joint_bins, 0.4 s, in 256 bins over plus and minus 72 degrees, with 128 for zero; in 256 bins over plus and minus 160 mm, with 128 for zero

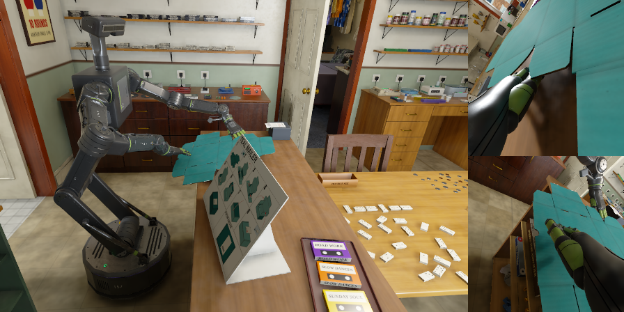R joints 63 72 -99 130 55 -24 7, 334 -160 869, 8 13 -99, 49 86 15, 28, tips 56 104 74, 26 142 99, 4 153 102, -18 144 98, -39 121 88. L joints 58 18 -50 42 90 -51 -73, 668 114 855, 26 -11 -96, -35 91 -20, 29, tips 55 -104 74, 27 -143 97, 4 -153 102, -17 -144 98, -40 -121 88. Torso joints 456. Base. Camera 503 -1401 1538, 9 89 -44, 100 -9 3

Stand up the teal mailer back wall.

129 117 136 119 127 127 137 74 128 128 128 128 128 128 128 128 128 128 128 128 128 128 128 128 128 128 128 128 128 128 77 128 128 128 128 128 128 128 128 128 128 128 128 128 128 128 128 128 128 128
